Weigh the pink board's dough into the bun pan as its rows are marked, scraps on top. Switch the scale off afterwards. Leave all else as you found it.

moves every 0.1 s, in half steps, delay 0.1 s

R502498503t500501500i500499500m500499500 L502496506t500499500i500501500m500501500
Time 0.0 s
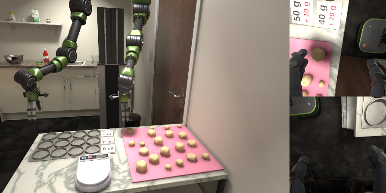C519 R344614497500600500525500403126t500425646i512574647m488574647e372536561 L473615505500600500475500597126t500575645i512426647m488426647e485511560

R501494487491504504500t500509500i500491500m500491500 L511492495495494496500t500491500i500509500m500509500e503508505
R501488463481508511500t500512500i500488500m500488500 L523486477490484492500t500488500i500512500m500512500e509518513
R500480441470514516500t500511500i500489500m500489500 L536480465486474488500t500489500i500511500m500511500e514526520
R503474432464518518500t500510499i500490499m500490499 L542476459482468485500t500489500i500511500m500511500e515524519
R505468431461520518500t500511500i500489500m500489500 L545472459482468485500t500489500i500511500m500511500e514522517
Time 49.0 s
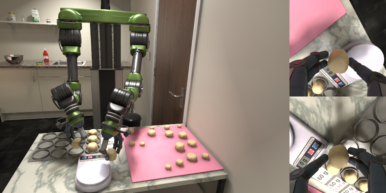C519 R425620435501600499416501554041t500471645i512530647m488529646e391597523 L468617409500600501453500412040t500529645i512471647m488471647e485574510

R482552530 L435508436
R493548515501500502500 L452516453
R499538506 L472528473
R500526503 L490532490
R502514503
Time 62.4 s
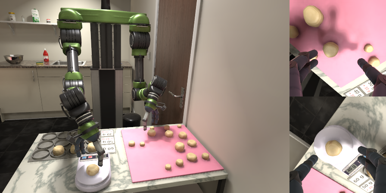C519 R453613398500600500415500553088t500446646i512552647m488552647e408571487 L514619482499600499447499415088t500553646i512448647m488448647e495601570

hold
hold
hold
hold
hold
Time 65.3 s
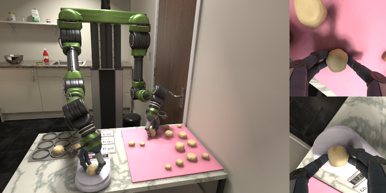C519 R454623396500600500416500554039t500472645i512528647m488528647e409570486 L516631485500600500446500416039t500528645i512472647m488472646e492602576

R471478557 L464424449500498500500
R461486576 L445436421
R455492585 L433454405500496500500
R451496593 L427474395
R450498599 L424484392500496500500
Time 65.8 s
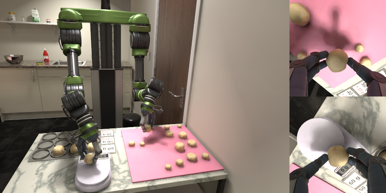C519 R448619409500600500416500554039t500472645i512528647m488528647e404581497 L507619471500600500447500415039t500528645i512472647m488472646e496601563

R449500602 L423492390500496500500
R447500603 L423494390
R447500603 L423498390498496501500
R447498603 L423498390498496501500
R447498603 L423498390498496501500
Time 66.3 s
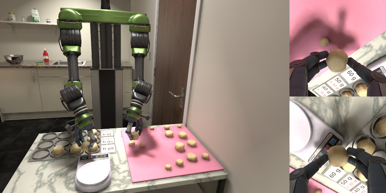C519 R437619430500600499416501554039t500472645i512528647m488528647e397593515 L490618448500600501450501414039t500528645i512472647m488472646e494596544

R447498603 L426498391497496500500
R447500603 L426498391497496500500
R449500602 L426498391497496500500
R449500602501498502500 L426498391497496500500
R449500602 L425496394498496501500
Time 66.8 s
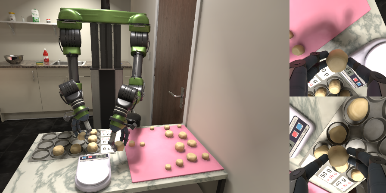C519 R426619451500600500416500554039t500472645i512528647m488528647e390600534 L474618424500600501452501412039t500528645i512472647m488472646e489586525

R449502602 L430496397
R449506602 L435498404498498501500
R451518598 L443500415
R454530591 L451502427
R468546569 L460508440
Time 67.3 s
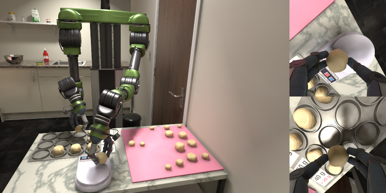C519 R416621472500600500415500553039t500472645i512528647m488528647e383601556 L460618404500600501454501411039t500528645i512472647m488472646e481569506

R481556545 L469514453
R492554523 L482524471
R497544510 L492532486
R500526503 L498526497
hold
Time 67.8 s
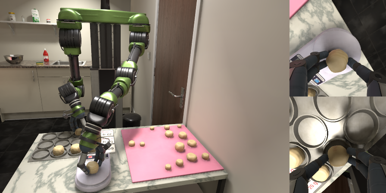C519 R412632480500600500415500553039t500472645i512528647m488528647e380600570 L454623395500600501454501411039t500528645i512472647m488472646e477553495

hold
hold
hold
L502498503
hold
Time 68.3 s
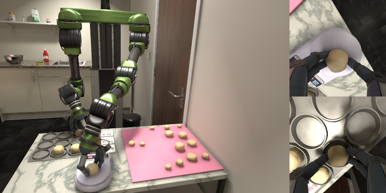C519 R412632480500600500415500553039t500472645i512527647m488528647e380600571 L454624395500600500454500411039t500528645i512472647m488472646e477552495

hold
R504500502
hold
hold
hold
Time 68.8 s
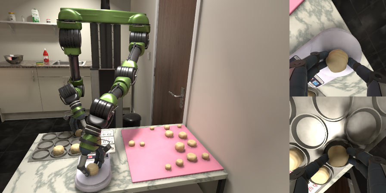C519 R413633480500600500415500553038t500472645i512527647m488528647e380600571 L454624395500600500454500411039t500528645i512472647m488472646e477552495

hold
hold
R501498502
hold
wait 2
R501496502 L501496504
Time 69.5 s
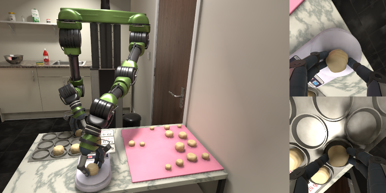C519 R413633480500600500415500553038t500472645i512527647m488528647e380600571 L454624395500600500454500411039t500528645i512472647m488472646e477552495

R501492502t500497501i500503500m500502500 L501492504t500502501i500498500m500498501
R501476502t500487502i500513501m500512501 L503474505t500513501i500488500m500488501
R503456498t500478500i500522500m500521500 L510454508t500523500i500479500m500479500
R512434482t500478499i500521499m500521499 L531450520t500522500i500479500m500479500
R522422462 L554462535t500515499m500486499
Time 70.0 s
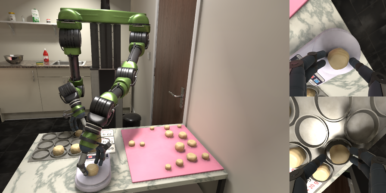C519 R413629479500600500415500553059t500461647i512538648m488538648e380600569 L454620395500600500454500411059t500538646i512462647m488462647e478554496

R535428439i500507499m500507499 L582478550500502500500
R544440423t500498500i500503500 L601488561
R550458411 L611494568500504500500
R551468406 L614498572
R552478403 L615498573502504499500
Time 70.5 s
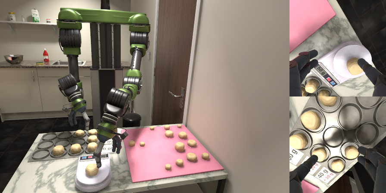C519 R419616466500600500415500553088t500447645i512552646m488552646e385602549 L471615405500600500453500412088t500553645i512448647m488449647e486570506

R553484402 L617498572502504499500
R555490400 L615498571
R554494399 L615500571500504500500
R552496400 L615500571500504500500
R552496400 L615498571
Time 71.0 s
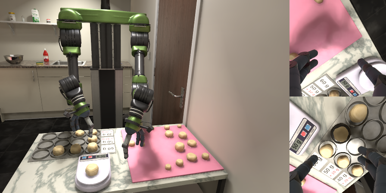C519 R430613445499600501415499553088t500447645i512552646m488552646e392598527 L495615419500600500451500413088t500553645i512448647m488448647e497581518

R553496402 L615498571502504499500
R553498402 L617498572502504499500
R553498402 L615498571
R552498400 L615498571502504499500
R550496401 L614502572
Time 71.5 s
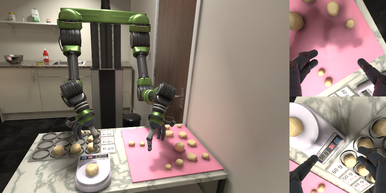C519 R441613423499600501415499553088t500447645i512552646m488552646e400589508 L520615433500600499448499415088t500553645i512448647m488448647e506587528

R550498404 L613504570
R549498410 L609514568500502500500
R545500417 L601524564
R535504431 L576536549
R525508448 L550542533
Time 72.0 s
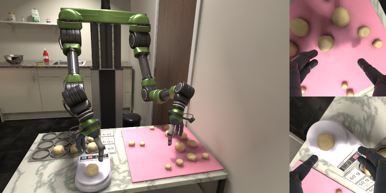C519 R452613403499600501415499553088t500447645i512552646m488552646e407575491 L544618447500600500447500415088t500553645i512448647m488448647e514589535

R514506471 L524532517
R505504487
hold
hold
hold
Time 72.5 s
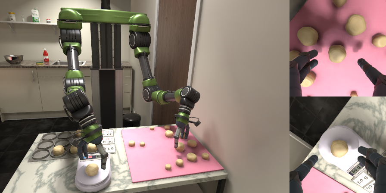C519 R455615396499600500415499553088t500447645i512552646m488552646e410569486 L551623451500600500446500416088t500553645i512448647m488448647e516590537

hold
hold
R497498502
hold
R495498503
L500498503
R497498502
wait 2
R494520499t500504500i500495500m500495500 L500520500t500495500i500503500m500504500
R490540497t500512500i500488500m500488500 L500540500t500487500i500511500m500512500
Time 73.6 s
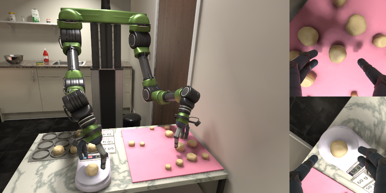C519 R455615396500600500415500553088t500447645i512552646m488552646e409569486 L551623451500600500446500416088t500553645i512448647m488448647e516590537

R490548497t500512500i500488500m500487500 L500548500m500512500
R494540499t500512500i500488500m500488500 L500540500t500488500i500511500m500512500
R497524500t500512500i500488500m500488500 L498524501500500500500t500488500i500511500m500512500
Rt500512500i500488500m500488500 L498512501t500488500i500512500m500512500
Rt500512500i500488500m500489500 Lt500489500i500512500m500512500
